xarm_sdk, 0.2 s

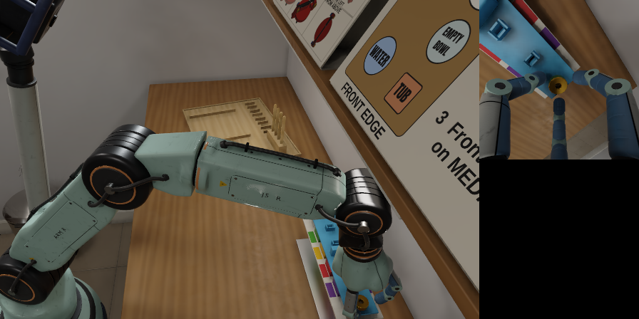R 588 -168 139, 20 -1 -98, 29 -95 7, 42, tips 0 -28 147, 25 14 146, -25 15 146. Base. Camera 320 -516 756, 10 78 -62, 99 -12 0
arm.set_servo_cartesian([588.2, -168.1, 139.2, 176.0, -11.0, 18.0])
arm.set_gripper_position(249)
arm.move_thumb(0.0, -28.3, 146.6)
arm.move_index(25.5, 14.1, 146.2)
arm.move_middle(-25.0, 14.7, 146.3)
base.move(0.0, 0.0, 0.0)

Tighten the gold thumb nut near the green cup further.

arm.set_servo_cartesian([580.8, -167.9, 145.6, 169.4, -16.5, 32.5])
arm.set_gripper_position(250)
arm.move_index(25.6, 14.1, 146.1)
arm.move_middle(-25.1, 14.7, 146.2)
base.move(0.0, 0.1, 0.0)
